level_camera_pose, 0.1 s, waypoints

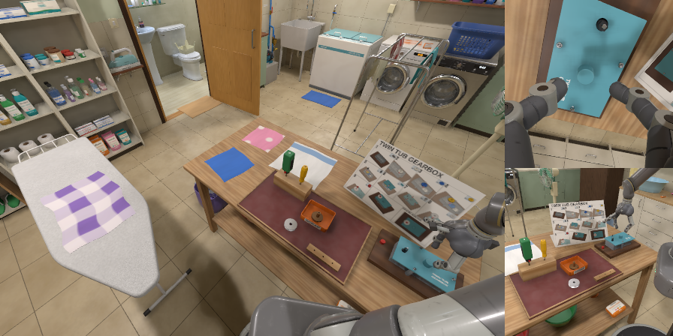R 644 722 290, 1 100 3, 42 -3 91, 49, tips 0 -38 176, 30 124 158, 0 35 178, -30 124 157. Base. Camera 1680, 0 71 70, 100 0 0
R661681323501600503542497591049t500500500i500500500m500500500r500500500 B500500500

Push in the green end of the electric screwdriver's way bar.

R646673338502600503542497591069t500490500m500511500r500501499 B501500500
